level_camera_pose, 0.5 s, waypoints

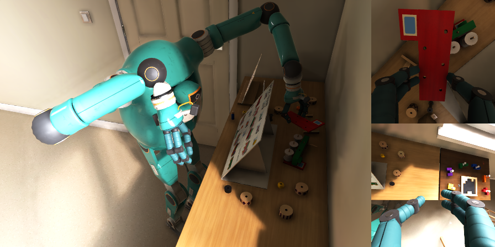R -55 506 499, 26 90 -34, -26 -27 -93, 31, tips 0 -25 145, 12 24 146, -12 24 147. L 411 770 941, 15 98 -12, -91 9 -40, 50, tips 0 34 145, 12 -33 146, -12 -33 146. Base. Camera 907, -7 62 78, 99 11 0
R486627375526590466474473407031t500500500i500500500m500500500 L603693485515598488409509460050t500500500i500500500m500500500 B500500500

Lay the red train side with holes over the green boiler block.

L599697480504600494402505521035t500477494i500518496m500517497
